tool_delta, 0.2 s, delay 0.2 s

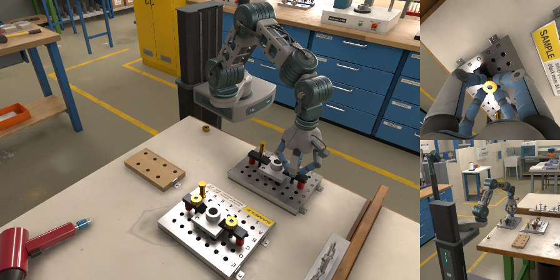R 262 612 680, 0 100 1, -89 0 46, 25, tips 0 -22 156, 22 0 156, 0 22 156, -22 0 156. Base. Camera 703, 0 60 80, 100 0 0

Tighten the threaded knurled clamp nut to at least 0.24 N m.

R501501497500500511486t500515492i474499484m499473484r527499484 B500500500
